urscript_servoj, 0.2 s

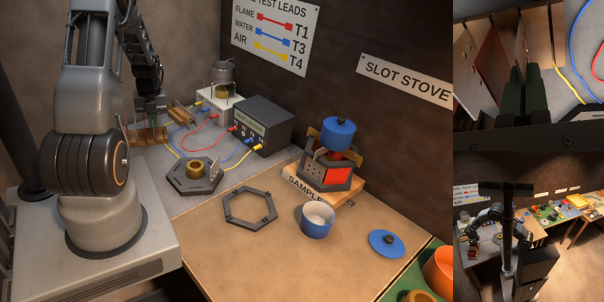R joints -64 37 105 0 38 -14, 256 407 939, -1 -1 -100, 98 -20 0, 1. Torso joints 580. Base. Camera 88 -449 1485, 36 70 -62, 90 -43 4
servoj([-1.1208, 0.6494, 1.8339, 0.0043, 0.6651, -0.2489])
rq_move(252)
set_torso([0.580])
set_base([0.000, 0.000, 0.0000])

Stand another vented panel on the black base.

servoj([-1.1201, 0.6005, 1.8390, 0.0038, 0.7090, -0.2578])
rq_move(255)
set_base([0.000, 0.000, 0.0003])
